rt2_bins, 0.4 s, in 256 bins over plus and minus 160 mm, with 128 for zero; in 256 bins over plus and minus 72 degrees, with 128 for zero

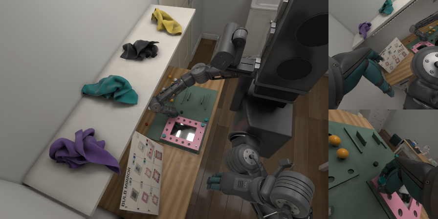R 485 -96 57, 1 1 -100, -89 -46 -1, 27, tips 15 26 124, 24 68 125, 6 68 125, -10 40 66. L 72 375 574, 0 0 -100, -100 0 0, 96, tips 15 12 123, 21 -106 124, 4 -106 125, -13 -107 122. Base. Camera 159 537 1250, 28 -47 -84, -93 -36 -11

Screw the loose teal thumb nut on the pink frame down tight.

0 127 128 128 128 128 129 198 128 131 128 128 124 128 128 124 128 128 128 128 128 128 128 128 128 128 0 128 128 128 128 128 128 128 128 128 128 128 128 128 128 128
